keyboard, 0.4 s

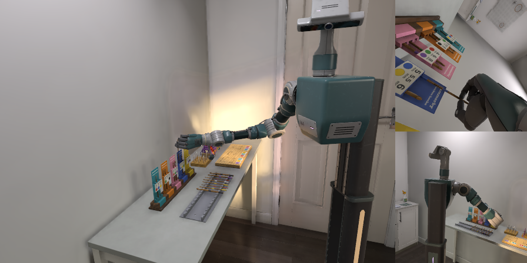R -135 391 1226, -93 -1 35, -35 -6 -93, 0, tips 17 36 106, 19 53 108, 6 43 70, -10 40 62, -22 39 57. Base. Camera 625, -1 26 97, 100 5 0

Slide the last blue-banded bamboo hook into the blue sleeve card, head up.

> a1 f28 l1
